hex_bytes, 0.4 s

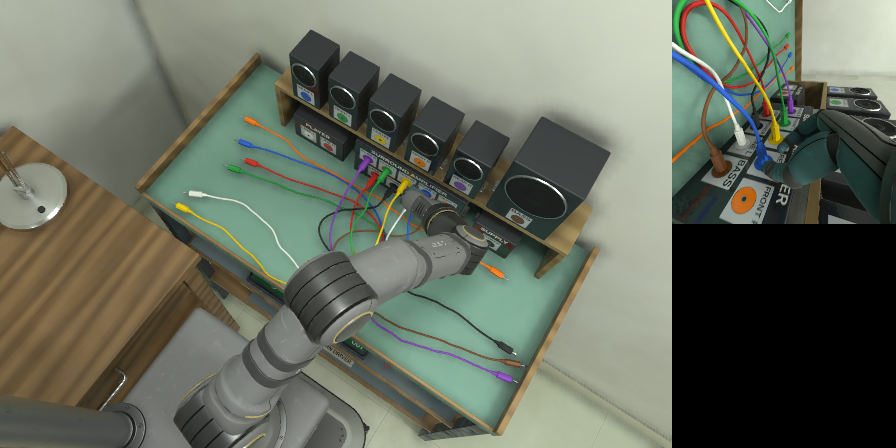R 173 961 452, 34 74 58, -83 -5 55, 10, tips 17 24 104, 13 57 105, 6 37 55. Base. Camera 1062, 0 92 38, 100 0 0

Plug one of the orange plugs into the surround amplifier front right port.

7D26896CEA4D7C2A79D457F47FF8018008008007F3805827800800800
